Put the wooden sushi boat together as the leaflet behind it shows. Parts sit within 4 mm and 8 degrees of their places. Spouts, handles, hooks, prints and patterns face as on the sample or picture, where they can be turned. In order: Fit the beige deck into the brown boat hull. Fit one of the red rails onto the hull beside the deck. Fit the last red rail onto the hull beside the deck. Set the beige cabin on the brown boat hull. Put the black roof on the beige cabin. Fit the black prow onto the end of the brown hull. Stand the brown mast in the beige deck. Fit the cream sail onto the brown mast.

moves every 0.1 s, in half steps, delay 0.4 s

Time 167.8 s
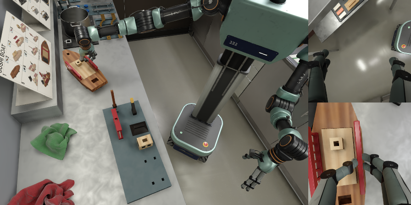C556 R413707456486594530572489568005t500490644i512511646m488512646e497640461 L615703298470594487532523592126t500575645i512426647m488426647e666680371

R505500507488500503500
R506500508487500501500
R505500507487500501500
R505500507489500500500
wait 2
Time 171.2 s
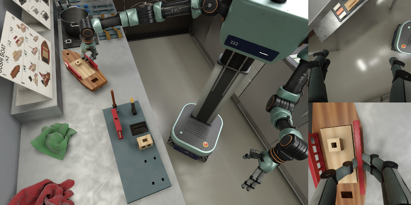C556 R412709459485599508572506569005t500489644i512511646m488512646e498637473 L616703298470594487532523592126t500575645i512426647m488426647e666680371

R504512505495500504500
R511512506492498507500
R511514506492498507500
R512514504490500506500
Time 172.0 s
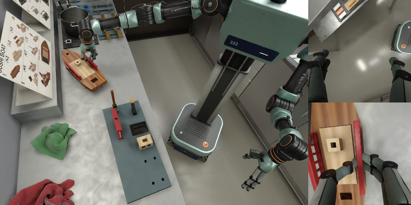C556 R412710459484598508572506569005t500489644i512511646m488512646e497638470 L615703298470594487532523592126t500575645i512426647m488426647e666680371

R494512500508502493500
R503514497508500493500
R502512499501500497500
R503512503495500504500
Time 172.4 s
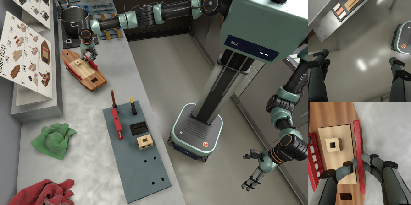C556 R412710459486599510573503569005t500490644i512511646m488512646e497638468 L616703298470594487532523592126t500575645i512426647m488426647e665680371

R513512501493498505500
R517508499
R514504497
R511502495
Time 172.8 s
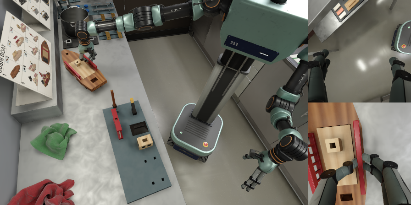C556 R411710459489599512573500568005t500490644i512511646m488512646e494634457 L615703298470594487532523592126t500575645i512426647m488426647e665680371

R511500495
hold
hold
hold
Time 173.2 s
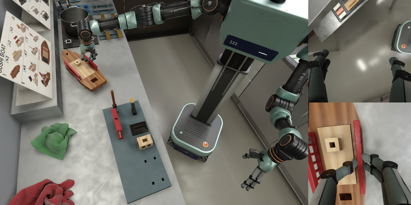C556 R412710459487599510572503569005t500490644i512511646m488512646e497638468 L615703298470594487532523592126t500575645i512426647m488426647e666680371

R504508500497500503500
R501512502496500506500
R497512503501502502500i500478489
R496514500508502493500
R493514499510502492500
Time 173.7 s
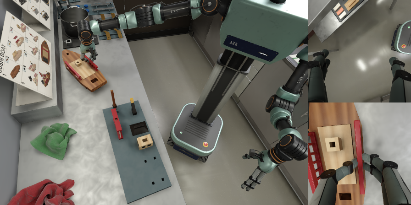C556 R412710458487599510572502569005t500490644i512511646m488512646e497638469 L615703298470594487532523592126t500575645i512426647m488426647e666680371

R495514498508500493500e483458421
R492510507501500502500e495490476
R494508511496500506500e511520539
R505510507494498507500
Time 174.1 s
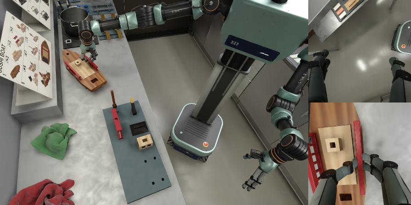C556 R412710458486598511573502568005t500490644i512511646m488512646e496638464 L616703298469594487532523592126t500575645i512426647m488426647e666680371

R514508503494498502500
R515502500
R513500499
R512498497
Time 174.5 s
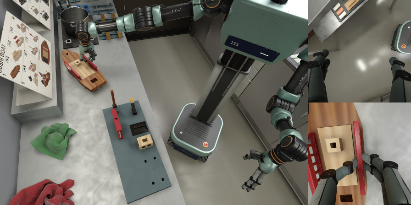C556 R411710458487598513573501568005t500490644i512511646m488512646e495635459 L616704297469594487532523592126t500575645i512426647m488426647e666680371

hold
hold
hold
hold
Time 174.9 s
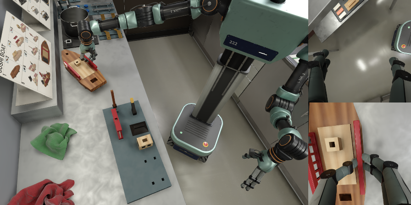C556 R411710459485598510572503569005t500489644i512511646m488512646e497638469 L615703298470594487532523592126t500575645i512426647m488426647e665680371

hold
hold
hold
R504496505496500506500t500517491i500485494m500485494
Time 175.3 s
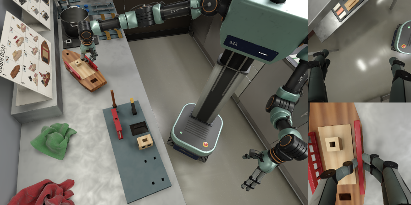C556 R412710458486598510572503569005t500489644i512511646m488512646e497638470 L615703298470594487532523592126t500575645i512426647m488426647e666680371

R508496503492500507500t500504498i500496499m500496499
R508496503494500507500t500499500i500501500m500501500
R507492501t500498500i500503500m500502500
R504486500498500501500t500498500i500504500m500504500
R504478500t500496500i500506500m500506500
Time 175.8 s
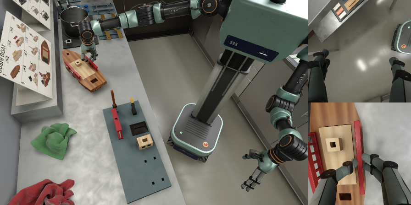C556 R412710458484598509572506569005t500489644i512511646m488512646e498638472 L615704298470594487532523592126t500575645i512426647m488426647e666680371

R504476500t500485500i500514500m500514500
R505482502t500478500i500521500m500521500
R503488503t500473500i500526500m500526500
Rt500478500i500522500m500522500
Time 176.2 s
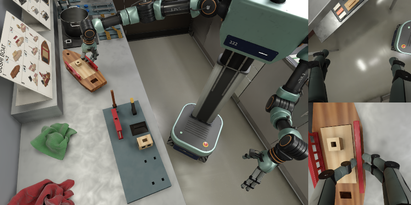C556 R413710458482598507572508568011t500486645i512513646m488514646e498636478 L615703298470594487532523592126t500575645i512426647m488426647e666680371

R504496500
hold
Ri500503500
hold
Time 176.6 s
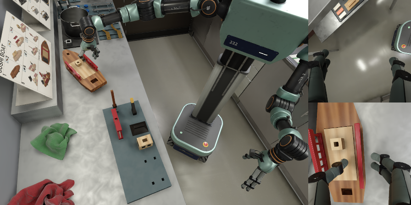C556 R413706458482598507572509568049t500466645i512532647m488532647e498634479 L615703298470594487532523592126t500575645i512426647m488426647e666680371

R503488503e499494498 L503490501e497490499
R503474503e499478498 L503474501e497476499
R503456503e500462500 L503456501e497460499
R505444502e499452503 L503446501e497454497
R505446502e499452503 L503448501e497454497
